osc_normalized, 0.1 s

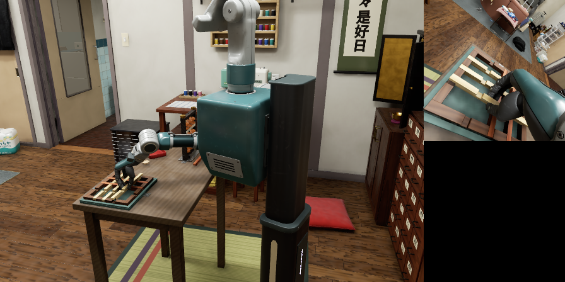R 583 -20 797, 2 2 -100, 96 29 2, 8, tips 16 34 124, 24 57 125, 7 57 125, -11 42 56, -22 42 51. Base. Camera -408 782 1440, 54 -76 -35, -82 -57 -2

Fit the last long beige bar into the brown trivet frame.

[0.000, -0.001, -0.004, 0.000, 0.000, 0.000, 1.00, 0.000, 0.000, 0.000, 0.000, 0.000, 0.000, 0.000, 0.000, 0.000, 0.000, 0.000, 0.000, 0.000, 0.000, 0.000, 0.000, 0.000, 0.000]
